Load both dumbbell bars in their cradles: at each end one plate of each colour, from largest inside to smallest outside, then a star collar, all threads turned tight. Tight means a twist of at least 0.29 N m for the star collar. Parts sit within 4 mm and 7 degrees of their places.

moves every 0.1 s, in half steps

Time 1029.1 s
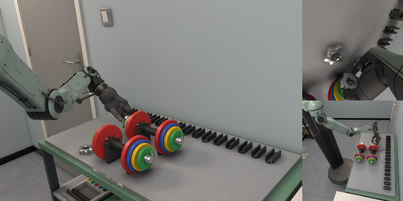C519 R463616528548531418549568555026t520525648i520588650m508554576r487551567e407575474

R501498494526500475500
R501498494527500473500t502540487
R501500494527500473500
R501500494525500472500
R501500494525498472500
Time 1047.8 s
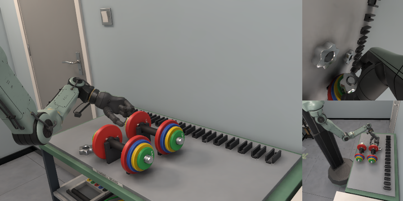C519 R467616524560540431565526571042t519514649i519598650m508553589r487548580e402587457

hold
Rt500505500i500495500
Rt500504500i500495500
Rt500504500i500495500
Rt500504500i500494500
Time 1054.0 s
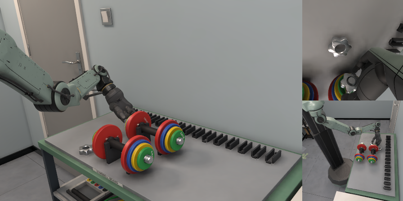C519 R467616524543525413537583542043t519514648i519598650m508553589r487548580e413568480

hold
hold
hold
Rt500502500i500498500
Rt500505500i500495500
Rt500505500i500495500
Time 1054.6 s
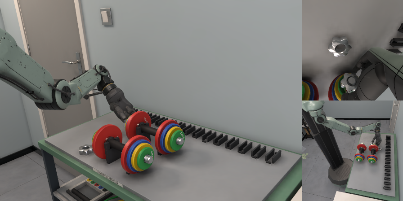C519 R467616524543525413537583542038t520517649i519595650m508553589r487548580e414568480

Rt500505500i500495500
Rt500504500i500495500
Rt500504500i500495500
Rt500503500i500495500
Rt500503500i500501500
Rt500504500i500501500
Rt501513498i502486498m500500499r500500499
Rt502528493i504470493m500500496r500500496
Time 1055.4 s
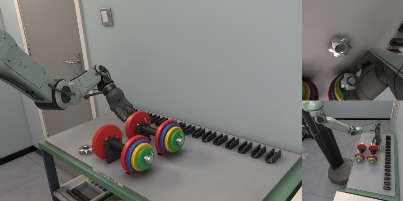C519 R467616524543525413537583542028t519524649i520590650m508553589r487548580e414568480

Rt504540487i506459486
Rm500500496r500500496
Rt504541487i507459486m500500496r500500497
Rt504541486m500500496r500500497
Rm500500496r500500497
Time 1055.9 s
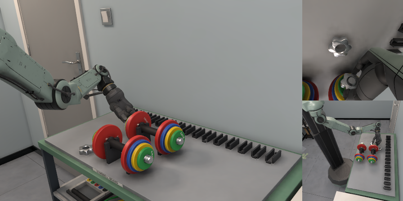C519 R467616524543525413537583541026t519525649i519588650m508553583r487548574e414568480

Rm500500496r500501497
R503500504505500494500
R506502505513500488500m500500497r500501497
R507502508517498484500
R509502509522498479500m500501498r500501498
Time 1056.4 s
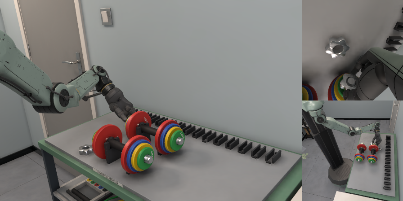C519 R468616525544527414541579546027t519524649i521586650m508553577r487549570e412571478

R509502509526498475500
R509502509529498474500t506543486i504463486r500502499
R507500508529498474500
R506500505529498474500t508546486i506466487
R506500505530496472500
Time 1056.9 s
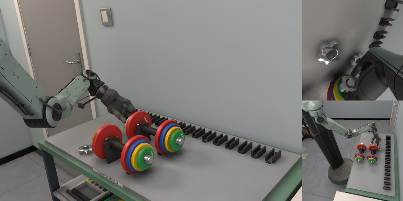C519 R468617525551536421558553562029t514520648i520583650m508554576r487552568e407579468

R507498504530496472500
R507500504530496472500t514546486i506467488
R507502504530496472500
R505504503527496473500
R504506502525498477500
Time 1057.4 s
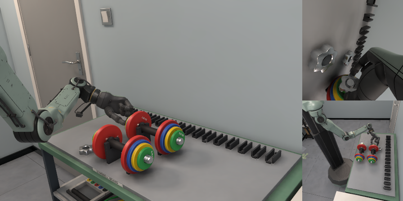C519 R468616525560540431567522571029t514520648i523582650m508554576r487552568e403586458

R505506503521496481500
R507506504513496487500t516546486
R509506504509496491500
hold
Rt517547486i503468488
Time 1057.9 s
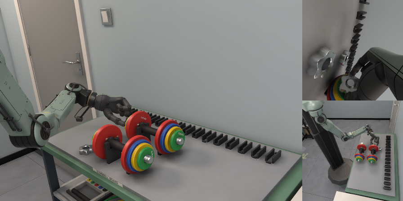C519 R468616525564540434569509572029t513520648i523582650m508554576r487552568e401588455

hold
hold
R500504496t513534492i501476492
R494500490t504510499i500493498
R496502491t498499500i500499500
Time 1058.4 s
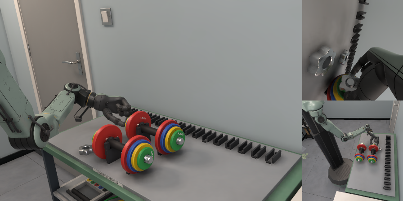C519 R467616525565541435568508573029t516521648i522585650m508554576r487552568e401589453

R497500492503498499500t498497500i501498500
R498500495i500498500
Rt500498500i500498500
Rt500496500i500499499
Rt502495500i499505499m500499504r500498504
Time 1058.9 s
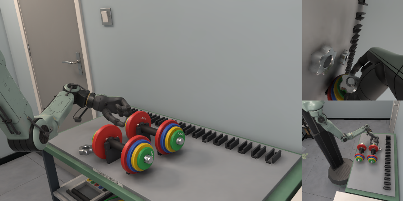C519 R467616524565541436567507574034t514517648i523588651m508554576r487552568e400589452

R499500497496500504500t504495500i498510499m500500507r500499506
R501500498491500509500i497512499m500500507r500499506
R502500501487500512500t503499501i498507500m500500507r500499507
R502500501483500516500i499502500m500499506
R503500504482500518500t501501501i499499501m500499505r500499504
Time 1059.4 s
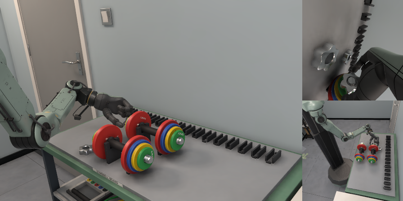C519 R467616524562540433566518573045t518513649i520600650m508553585r487549576e402588455

R501500503485500517500t501501500r500499502
R500500500489500512500
R500500500492502507500m500500501r500500501
hold
R500498500499500502500
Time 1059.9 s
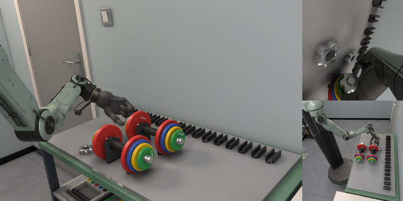C519 R467616524557539428564534569043t519514649i519598650m508552589r487548580e403585460

hold
hold
Rt500502500i500499500
Rt500505500i500496500
hold
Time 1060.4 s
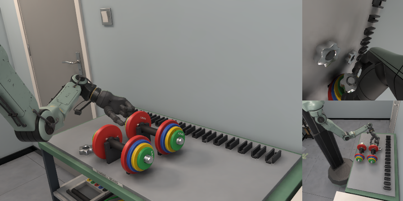C519 R467616524557539428563534569040t520515649i519597650m508552590r487549580e403585459

Rt500505500i500495500
Rt500504500i500494500
Rt500504500i500494500
Rt500504500i500494500
Rt500504500i500493500
Rt500499500i500497500
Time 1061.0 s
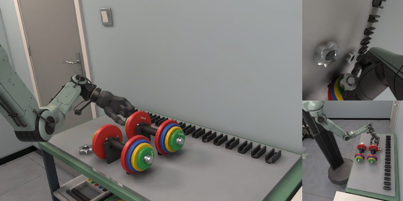C519 R467616524557539428563534569030t519522649i519589651m508552590r487549580e403585459

R500500500t501515497i502483496m500500498r500500498
Rt503530492i505469491m500499496r500500496
Rt504541487i507459485
Rm500500496r500500496
Rt504542487i507458485m500500496r500500497
Rt504542486m500500496r500500497
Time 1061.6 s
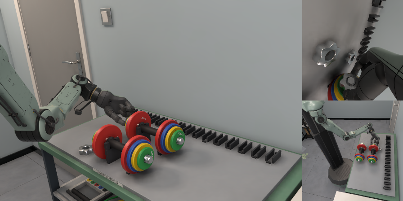C519 R467615524557539428564534569026t520524649i524587651m508552583r487549574e403585460

Rm500500496r500500497
R498506499502498501500
R499508502506498496500t504540487i500457483m500500496r500501497
R503508504512498490500
R504510506519496485500t506541486m500501497r500501497
